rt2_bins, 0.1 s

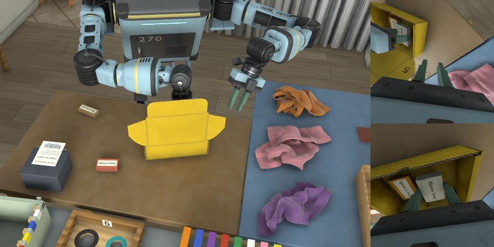R 549 32 51, 23 2 -97, -3 100 1, 53. L 525 214 136, 32 -37 -87, -4 91 -41, 26. Camera 1501 -100 1033, -71 10 -70, 12 99 2

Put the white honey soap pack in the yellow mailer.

0 128 128 120 128 127 128 137 128 128 128 128 128 128 195
